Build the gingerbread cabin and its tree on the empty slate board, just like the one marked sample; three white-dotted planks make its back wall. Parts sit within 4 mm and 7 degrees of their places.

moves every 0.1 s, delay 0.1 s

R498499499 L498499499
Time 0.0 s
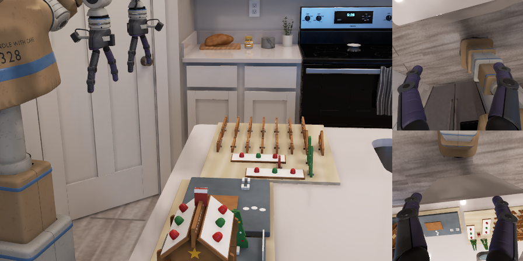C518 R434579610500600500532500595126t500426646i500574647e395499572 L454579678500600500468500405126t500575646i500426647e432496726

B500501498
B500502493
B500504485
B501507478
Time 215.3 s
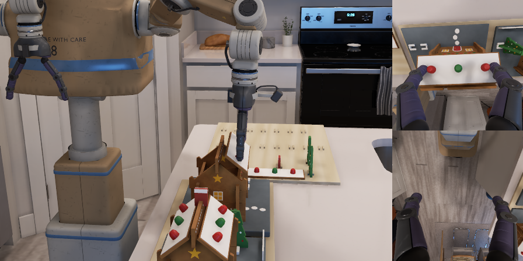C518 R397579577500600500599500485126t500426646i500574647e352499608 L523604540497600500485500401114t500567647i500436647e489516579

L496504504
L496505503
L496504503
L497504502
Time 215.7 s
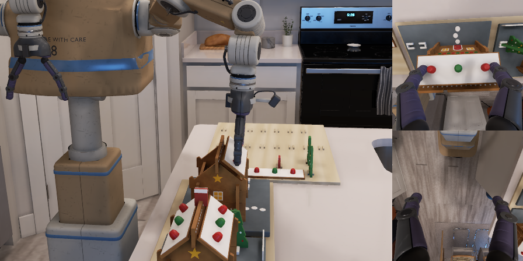C518 R397579577500600500599500485126t500426646i500574647e352499608 L522607541496600500485499401114t500567647i500436647e488517578

L497504502
L497504503
L497503503
L497501502
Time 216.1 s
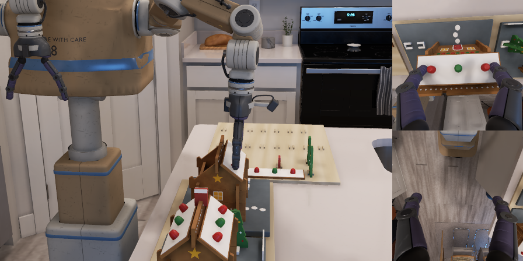C518 R397579576500600500599500485126t500426646i500574647e352499608 L521609541496600500485499401114t500567647i500436647e487519578

L498499502
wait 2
Lt500495501i500507501
Lt500501500i500500501
Lt500502500i500498500
Lt500504500i500496500
Lt500507500i500492500
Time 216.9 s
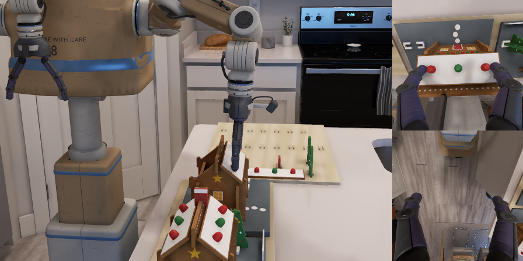C518 R397579576500600500599500485126t500426646i500574647e352499608 L521610541496600500485499401118t500569646i500434647e487519578

hold
Lt500503500i500496500
hold
L500495502t500499500
L502488502
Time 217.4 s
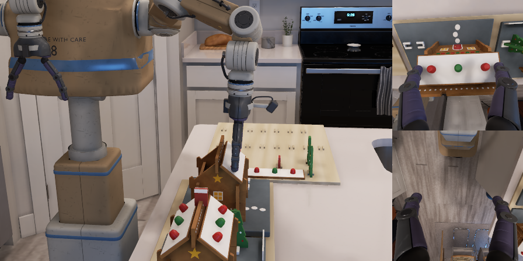C518 R397579576500600500599500485126t500426646i500574647e352499608 L521610541496600500485499401126t500575646i500426647e487519578

L506484505500497501500
L512484511501492502500
L519487519501486505500
L525491528500480507500e534488512
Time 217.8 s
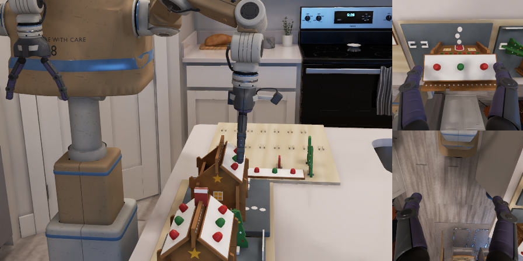C518 R396579576500600500599500485126t500426646i500574647e352499608 L524604543494600500491500400126t500574646i500426647e490516579

L530495535499475509500
L532498541499471510500
L531501543498469510500
L528505545496468511500
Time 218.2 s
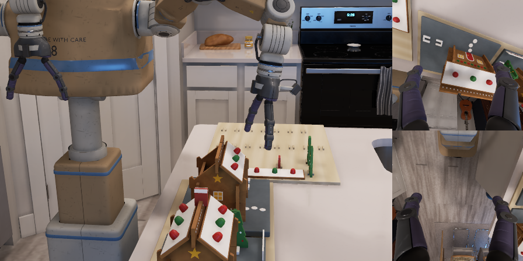C518 R397579577500600500599500485126t500426646i500574647e352499608 L537602557482598494527499404126t500574646i500426647e505510587

L524509546495469510500
L523512548494469509500
L519516548492469508500
L516521548492468507500
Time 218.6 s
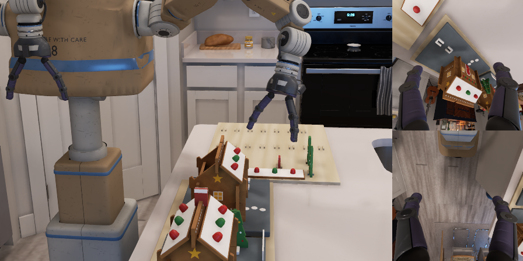C518 R397579577500600500599500485126t500426646i500574647e351499608 L548607577474593475570500428126t500574646i500426647e521509598

L513527546492469506500
L509535544491471504500
L506540537492476502500
L503540525495484501500
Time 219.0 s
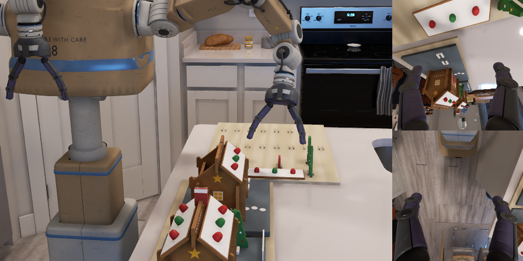C518 R397579577500600500599500485126t500426646i500574647e351499608 L553619597484586452595500468126t500574646i500426647e537517613

L500534515497491501500
L499524508499496500500
L499513503500498499500
L499504501
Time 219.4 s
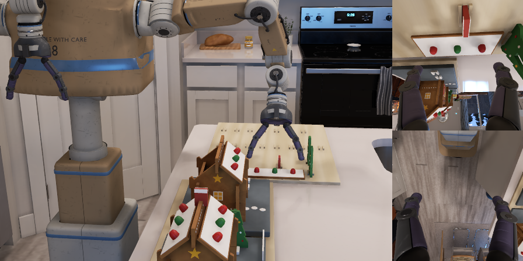C518 R397579577500600500599500485126t500426646i500574647e351500608 L554635604491583445599500484126t500574646i500426647e545529623

hold
hold
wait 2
L499497501
hold
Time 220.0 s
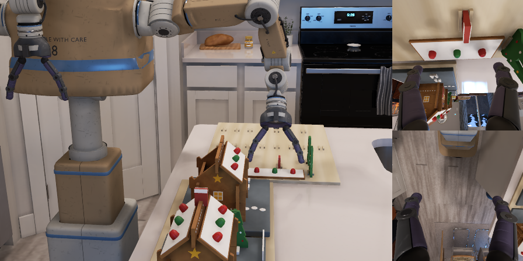C518 R397579577500600500599500485126t500426646i500574647e351500608 L555636604492583445599500485126t500574646i500426647e545530624

hold
L499498501
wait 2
L499503501
L498508501499500500500
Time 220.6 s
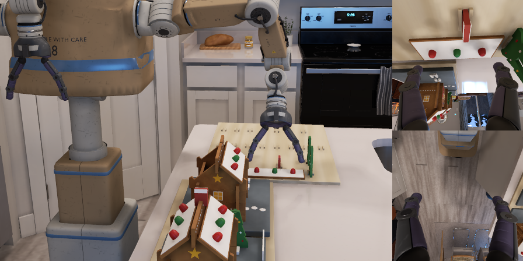C518 R397579577500600500599500485126t500426646i500574647e351500608 L555636604492583445599500485126t500574646i500426647e545530624

L498511501
L499512502
L499511502
L499508501
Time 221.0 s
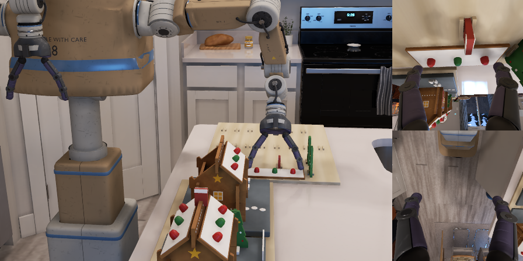C518 R397579577500600500599500485126t500426646i500574647e351500608 L554642604492583444599500485126t500574646i500426647e546534627

L499504501
hold
hold
Lt500495500i500506500
Lt500488500i500512500
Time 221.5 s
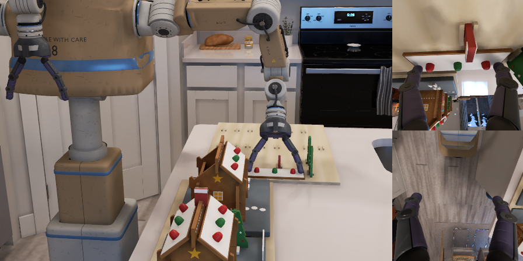C518 R396579577500600500599500485126t500426646i500574647e351500608 L554644603492583444599500485126t500574646i500426647e547535629

hold
Lt500491499i500510499
Lt500501501i500502501
Lt500498502i500508503
Lt500494503i500514504
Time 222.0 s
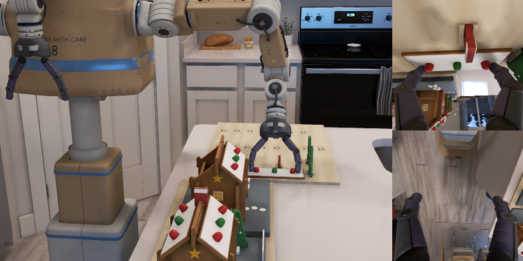C518 R397579577500600500599500485126t500426646i500574647e351500608 L554644603492583444599500485115t500566646i500434646e547535629

hold
Lt500490501i500515502
Li500514502
hold
hold
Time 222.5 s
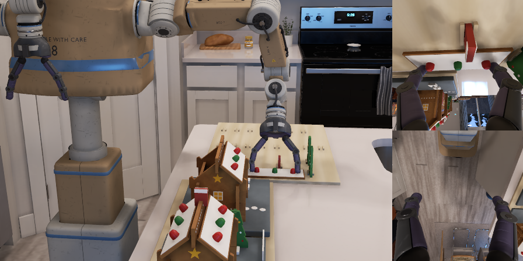C518 R397579577500600500599500485126t500426646i500574647e352500608 L554644603492583444599500485114t500566647i500436647e547535629

hold
L499494501
L499490501
L499486501
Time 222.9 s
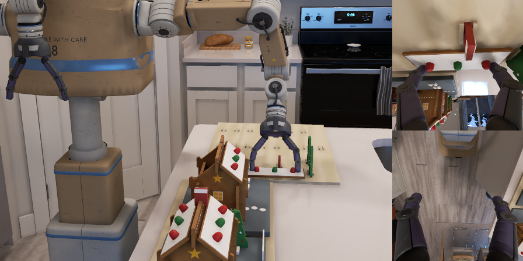C518 R397579577500600500599500485126t500426646i500574647e351500608 L554643603492583444599500485113t500566646i500436647e547535628

L499484502
L499485501
L499487501
hold
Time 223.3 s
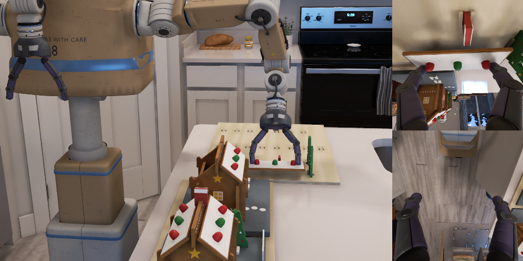C518 R396579577500600500599500485126t500426646i500574647e351500608 L554637603492583445599500485113t500566646i500436647e545531625

hold
L499498501
hold
L499496502
L498488501500501500500
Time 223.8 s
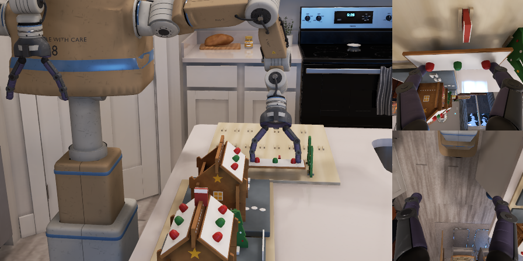C518 R397579577500600500599500485126t500426646i500574647e351500608 L554636603492583444599500485113t500566646i500436647e545530624

L498479500
L496466498501503500500
L493454493502506500500e483463484
L488442484505511499500e472446483
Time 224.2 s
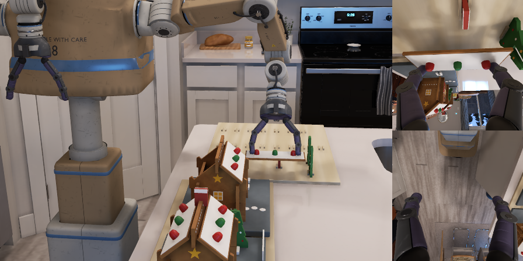C518 R397579577500600500599500485126t500426646i500574647e351500608 L554628603491583445598500483113t500566646i500436647e542525619

L483436476507517497500e458443475
L475440466510524496500
L468449459512529494500
L464459455512532492500
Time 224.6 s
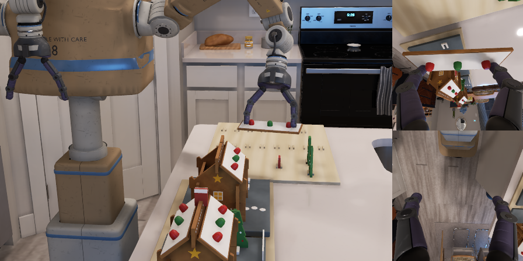C518 R396579577500600500599500485126t500426646i500574647e351499608 L547603592482589458591499459113t500566646i500436647e524502607

L461469455511533491500
L458478457510533490500
L457486459508532489500
L454492460506533487500
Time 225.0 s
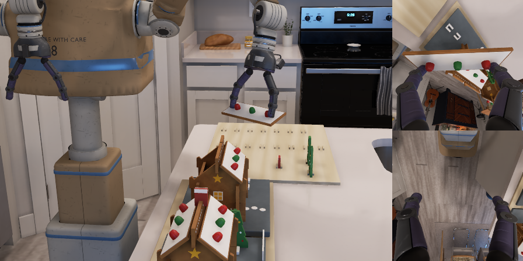C518 R396579576500600500599500485126t500426646i500574647e352499608 L533590574480596482566499425113t500566646i500436647e497495593

L453498463504532487500
L451507464503532486500
L453515467501530486500
L460522475499525489500
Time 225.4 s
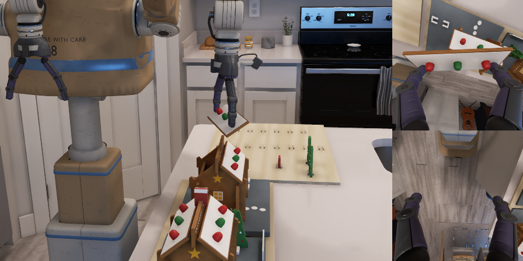C518 R396579577500600500599500485126t500426646i500574647e352499608 L512589554498600500516500401113t500566646i500436647e470501585

L469527482498519492500
L482525491499511496500
L493517498499504498500
L498509500
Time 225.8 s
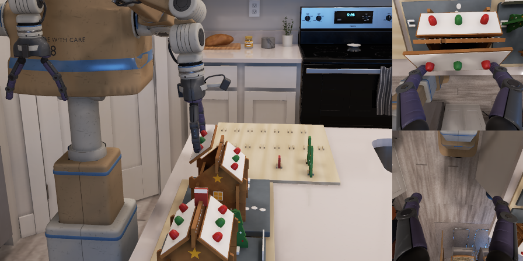C518 R396579577500600500599500485126t500426646i500574647e352499608 L499601544510599499486501401113t500566646i500436647e455512583

L499501502499500500500
L499498502
hold
hold
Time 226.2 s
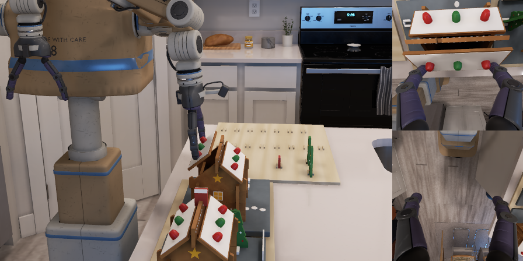C518 R397579577500600500599500485126t500426646i500574647e352499608 L498603544511599498485500401113t500566646i500436647e454514582

L500501501500500499500
L501503501500500498500
L501504501500500498500
L501504501
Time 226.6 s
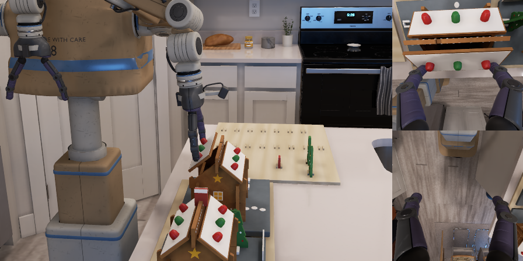C518 R397579577500600500599500485126t500426646i500574647e352499608 L499605544512599498485500401113t500566646i500436647e453515582

L501504501500500499500
L501504501
L501504501
L501504502
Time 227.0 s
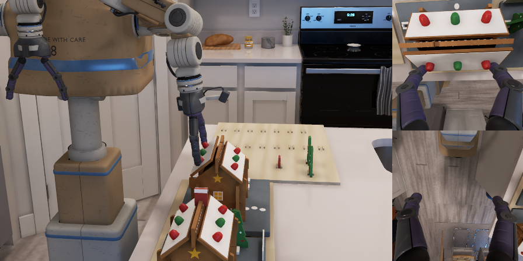C518 R397579577500600500599500485126t500426646i500574647e352499608 L500607544514599498485501401113t500566646i500436647e453517581

L501504502
L501504501
L501502501
hold
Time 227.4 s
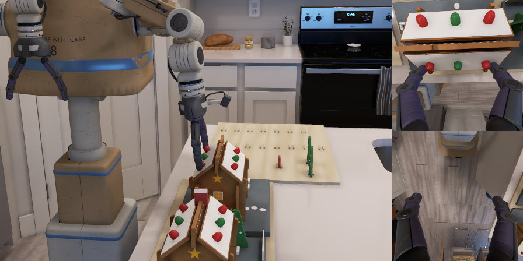C518 R397579577500600500599500485126t500426646i500574647e352499608 L501610543514599498485501401113t500566646i500436647e454518581

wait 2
Lt500495501i500507501
Lt500499500i500500501
Lt500502500i500498500
Lt500504500i500496500
Lt500508500i500493500
Li500493500
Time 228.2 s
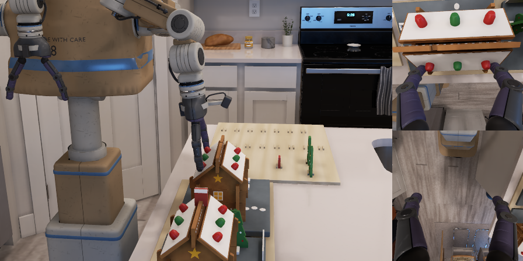C518 R397579577500600500599500485126t500426646i500574647e352499608 L501610543514599498485500401119t500568646i500433647e454519580

hold
hold
L497495502
L496490502e499492503
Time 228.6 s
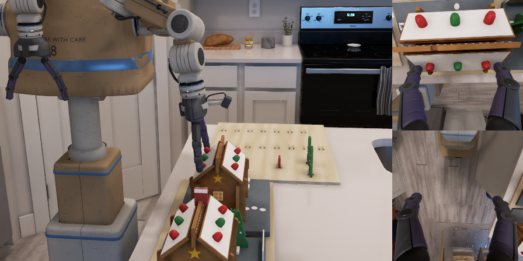C518 R397579577500600500599500485126t500426646i500574647e352499608 L501610543514599498485500401126t500575646i500425647e454519580

L495486503
L494485503
L495487502
hold
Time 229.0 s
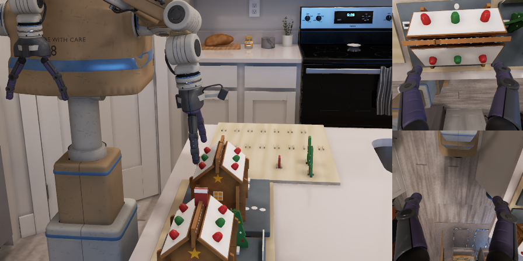C518 R396579577500600500599500485126t500426646i500574647e352499608 L499605544514599498485500401126t500575646i500426647e453515582

hold
L499499502
hold
L499495503t500488500i500512500
L500489503500499500500
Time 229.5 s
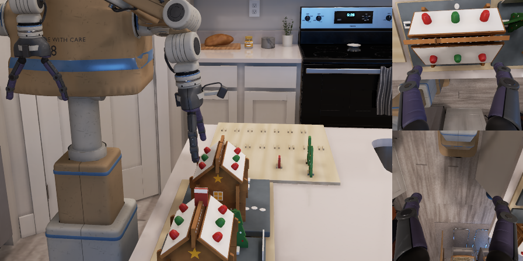C518 R397579576500600500599500485126t500426646i500574647e352499608 L499604544514599498485500401126t500575646i500426647e453514583

L503485506500497500500t500489500i500510499
L507483510500495500500t500493500i500509499
L510481513500493501500t500494500i500510500
L513479517500491501500t500495500i500511500
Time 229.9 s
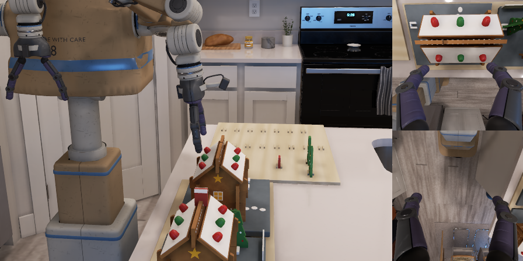C518 R396579577500600500599500485126t500426646i500574647e352499608 L500599546514599499489500401104t500560646i500440647e453511584

L518480523500487501500t500494500i500511500
L524483529500482501500t500493500i500511500
L529486534500479502500t500493500i500511500
L530490536500478502500t500493500i500511500
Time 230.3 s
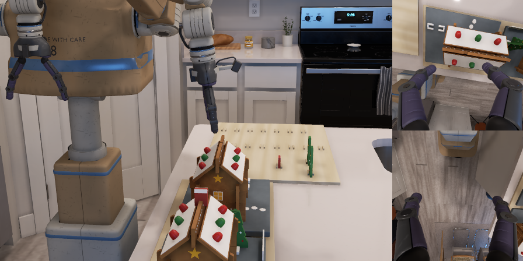C518 R396579577500600500599500485126t500426646i500574647e352499608 L508591556512599501510499400082t500552646i500454647e456504586

L531493537500478502500t500492500i500512500
L532495537500478501500t500492500i500512500e527490500
L532499538500477501500t500492500i500512500
L531503537500477502500t500489500i500513500
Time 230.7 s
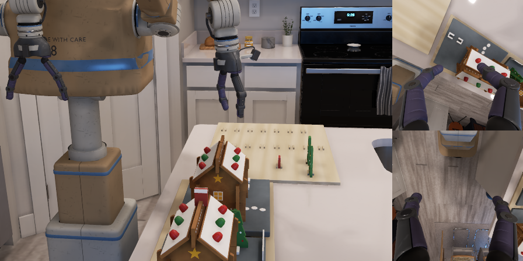C518 R397579577500600500599500485126t500426646i500574647e352499608 L522588572508600503543499410059t500543646i500467647e467499587

L531506537499477501500t500488500i500507500
L531509537499478501500t500488500i500506500
L531511537499479501500t500487500i500504500
L530514536499479501500t500497499i500506498
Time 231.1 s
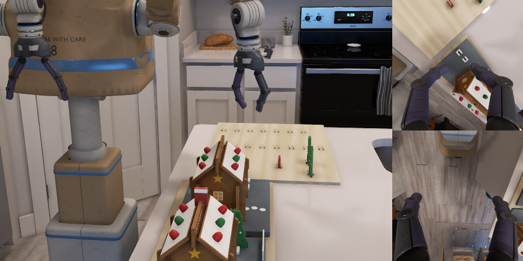C518 R397579577500600500599500485126t500426646i500574647e352499608 L535592588504600503571500429034t500529647i500478647e482498587

L528518534499479500500t500495498i500511497
L526522532499481500500t500497499i500503499
L524527529499482500500t500493499i500504499
L523531527499483500500t500492498i500507497
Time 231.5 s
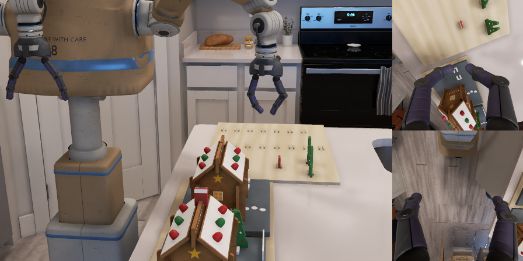C518 R397579577500600500599500485126t500426646i500574647e352499608 L548600603501600502589500455018t500521645i500487645e501502589

L520532524499486500500t500500501i500495502e538520510
L517534522499488499500i500493502
L512534517499490499500
L507530511499494499500
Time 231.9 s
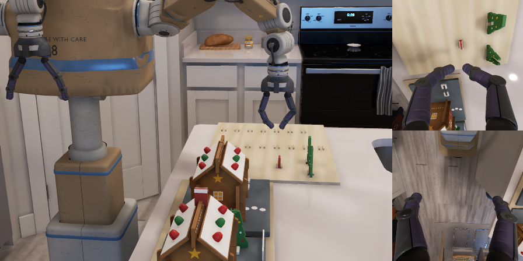C518 R397579577500600500599500485126t500426646i500574647e351499608 L557616614500600501597501476017t500518646i500485646e518511594

L504526507499497499500
L502523504499498499500
L501518503
L500512503500499500500
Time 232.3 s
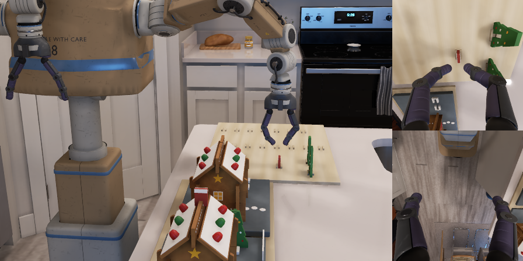C518 R396579576500600500599500485126t500426646i500574647e351499608 L560629617500600500599500483021t500519646i500482646e526520597

L499507502
L499502501
hold
hold
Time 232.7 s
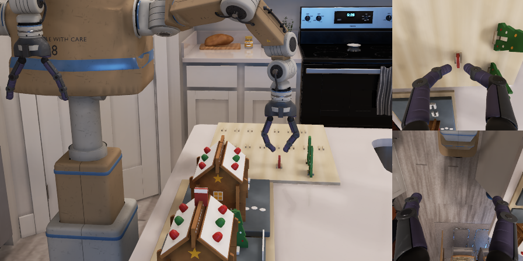C518 R397579577500600500599500485126t500426646i500574647e351499608 L560633618500600500599500484021t500519646i500482646e527523598

L499503501
L499508500
L500511501
L500512501
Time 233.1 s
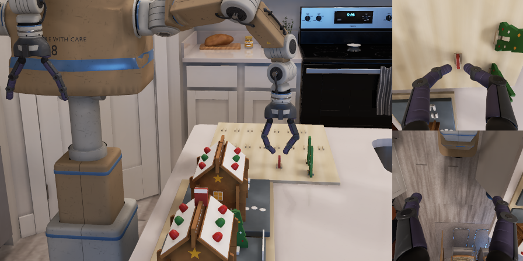C518 R396579577500600500599500485126t500426646i500574647e351499608 L560635617500600500599500484021t500519646i500482646e528524598

L499511501
L499508501
L499503501
hold
